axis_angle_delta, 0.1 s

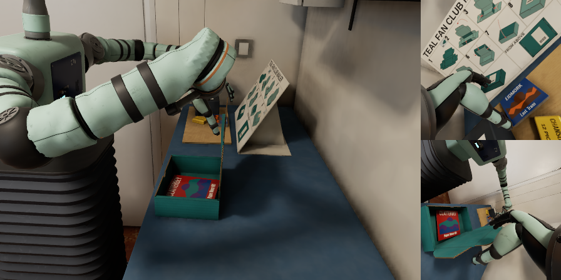R 510 -269 1144, 28 31 -91, -41 90 18, 71, tips 13 -2 105, 17 81 106, 3 81 105. L 536 430 968, -1 0 -100, -100 -3 1, 81, tips 13 9 104, 18 -88 105, 3 -88 106. Base. Camera 533 -883 1382, -2 91 -42, 100 4 2

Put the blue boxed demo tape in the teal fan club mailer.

right position: 0.0 0.0 0.0; gripper: 7.1; thumb: 0.0 0.0 0.0; index: 0.0 0.0 0.0; middle: 0.0 0.0 0.0
left position: 0.1 0.0 -2.0; thumb: 0.0 0.0 0.0; index: 0.0 0.0 0.0; middle: 0.0 0.0 0.0
base: 0.0 0.0 0.0
